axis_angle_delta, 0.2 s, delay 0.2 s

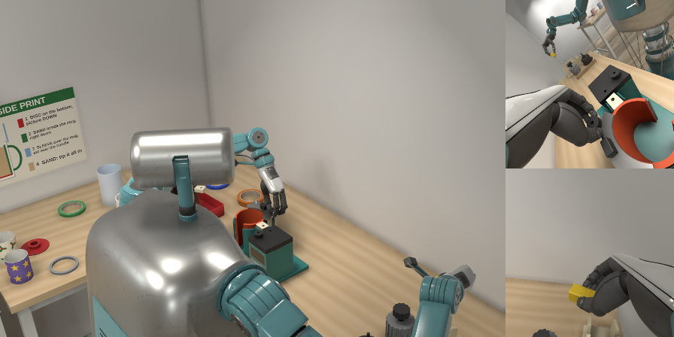R 538 -301 242, 29 59 -76, 95 -26 17, 19, tips 15 29 124, 21 62 125, 4 62 125. L 525 317 161, 0 1 -100, 5 100 1, 19, tips 16 -30 125, 24 -64 125, 6 -63 125. Base. Camera -453 -963 1172, 51 72 -47, 80 -60 -5

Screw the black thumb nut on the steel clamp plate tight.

right position: 0.0 0.0 0.0; rotation: 0.86 -0.22 0.47 0.1; gripper: 0.4; thumb: 0.1 1.6 -0.5; index: -0.1 -0.9 -0.2; middle: 0.0 -0.6 -0.2
left position: 0.0 -0.1 0.0; rotation: 0.00 0.00 -1.00 13.0; gripper: 2.4; thumb: -0.1 0.3 -0.1; index: 0.0 -0.2 0.0; middle: 0.0 -0.3 0.0
base: 0.0 0.0 0.0
